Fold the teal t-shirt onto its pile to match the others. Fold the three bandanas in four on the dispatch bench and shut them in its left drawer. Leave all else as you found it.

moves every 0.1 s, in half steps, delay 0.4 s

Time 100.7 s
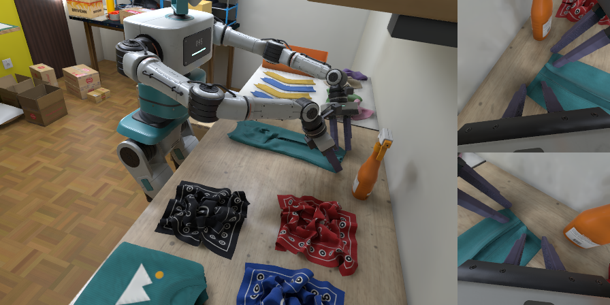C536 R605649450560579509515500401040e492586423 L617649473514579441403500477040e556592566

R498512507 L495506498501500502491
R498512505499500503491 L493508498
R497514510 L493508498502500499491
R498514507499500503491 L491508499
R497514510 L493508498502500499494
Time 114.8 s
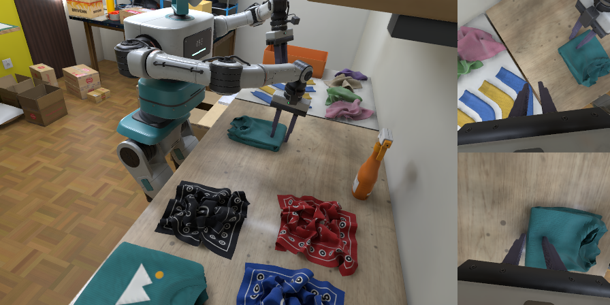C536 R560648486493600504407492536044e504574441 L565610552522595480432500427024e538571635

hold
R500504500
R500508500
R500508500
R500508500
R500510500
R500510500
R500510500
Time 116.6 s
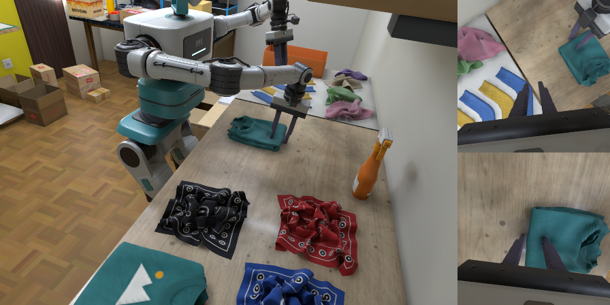C536 R560650486492600504407491536044e504575441 L565610552522595480432500427024e538571635

hold
R501512497
hold
hold
R499510498
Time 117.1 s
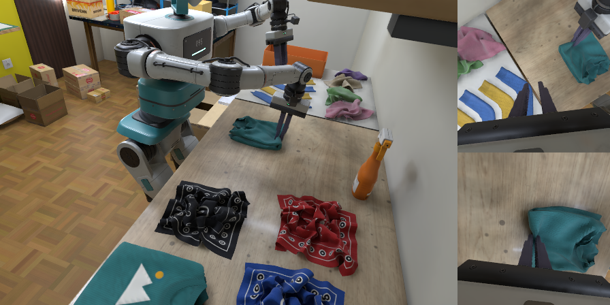C536 R560650486492600504407491535007e504575441 L565610552522595480432500427024e538571635

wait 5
R499502498499500498500
R497494499
R494482500499502496500
R492468501498502494500
R491454503497500492500
R489448504495500493500
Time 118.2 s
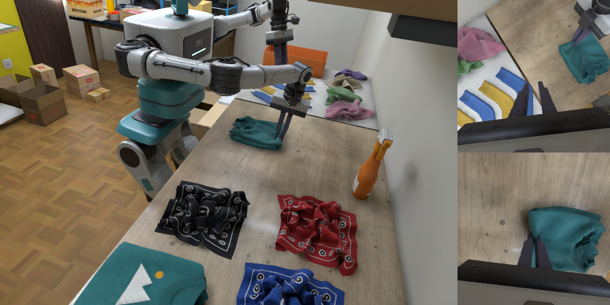C536 R560650486493600503407492535008e504575441 L565610552522595480432500427024e538571635

R484444503496500495500
R479442507499500496500
R472442510
R468446511
R466448512
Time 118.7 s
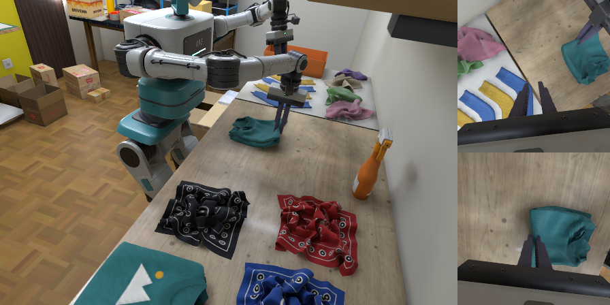C536 R558640487498600501407498536008e502569437 L565610552522595480432500427024e538571635

R466448512
R466446512
R464448513498500501500
R465448514
R466446512
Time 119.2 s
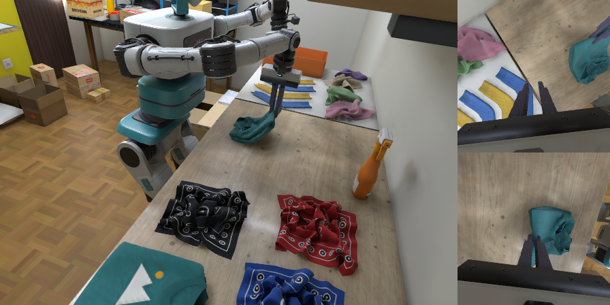C536 R550625489500600500407500536008e498560434 L566610552522595480432500427024e538571635

R468444511
R469446509
R474444505
R478442499
R483438495e482466502
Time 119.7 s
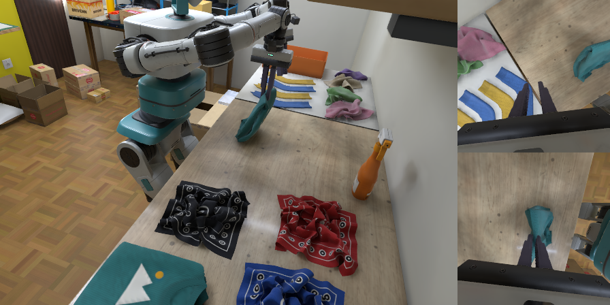C536 R540610493501600500407501536008e495552434 L566610552522595480432500427024e538571635

R487438494e477456506
R489440493e475456507
R491446493e477462508
R493454492e477466508
R494462494e477466508
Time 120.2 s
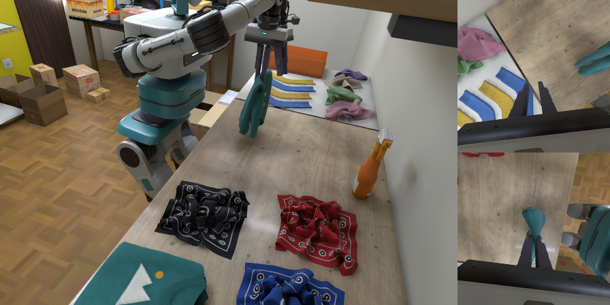C536 R534594493500600500407501536008e491544434 L566610552522595480432500427024e538571635

R494470496e483476506
R497478497
hold
hold
hold
